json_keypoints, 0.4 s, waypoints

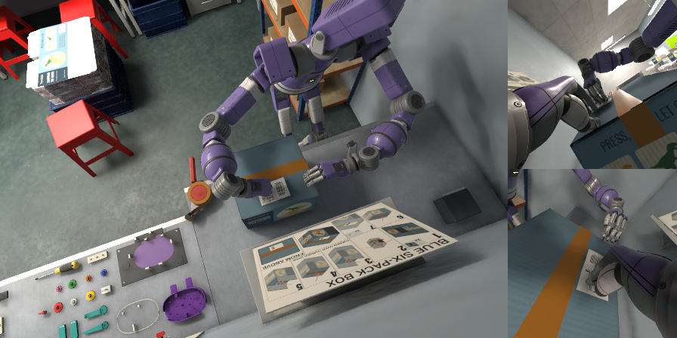R 452 -398 1064, -2 1 -100, 19 98 0, 0, tips 14 44 123, 21 50 125, 4 50 124, -13 51 122. L 476 -216 1072, -4 -72 -69, 4 69 -72, 14, tips 15 -33 124, 21 -63 125, 4 -62 125, -13 -63 122. Base. Camera 739 -450 2097, -34 5 -94, 35 93 -8
{"right": {"points": [455.1, -399.3, 1183.9, 450.4, -408.2, 1063.9, 454.3, -388.6, 1064.0], "thumb": [13.6, 43.7, 123.1], "index": [20.6, 50.5, 125.1], "middle": [4.0, 49.6, 124.4], "ring": [-12.7, 51.0, 121.6]}, "left": {"points": [480.1, -129.3, 1155.1, 476.4, -204.2, 1059.8, 475.2, -227.8, 1084.6], "thumb": [15.2, -33.2, 124.3], "index": [20.9, -62.6, 125.3], "middle": [3.9, -62.4, 124.8], "ring": [-12.6, -62.9, 121.6]}, "base": [0.0, 0.0, 0.000]}

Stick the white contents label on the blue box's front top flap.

{"right": {"points": [459.3, -378.0, 1179.8, 454.5, -387.8, 1059.9, 458.5, -367.6, 1059.8], "thumb": [16.8, 55.2, 118.6], "index": [19.8, 42.1, 121.6], "middle": [4.3, 46.5, 122.8], "ring": [-12.7, 51.8, 121.6]}, "left": {"points": [481.0, -130.8, 1153.4, 477.4, -203.9, 1056.4, 475.9, -230.8, 1084.5], "thumb": [14.2, -28.1, 125.3], "index": [20.9, -62.0, 125.9], "ring": [-12.6, -63.0, 121.6]}}
